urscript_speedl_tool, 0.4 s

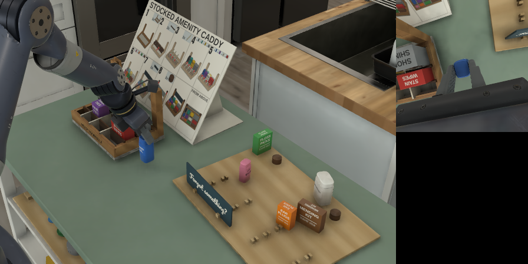R -135 858 1169, 32 91 26, 63 0 -78, 28. Base. Camera 963, 0 59 81, 100 0 0

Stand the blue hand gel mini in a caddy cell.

speedl(in_tool([0.075, -0.143, -0.157, 0.00, 0.00, 0.00]), a=5)
rq_move(197)
set_base([0.000, 0.000, 0.000])
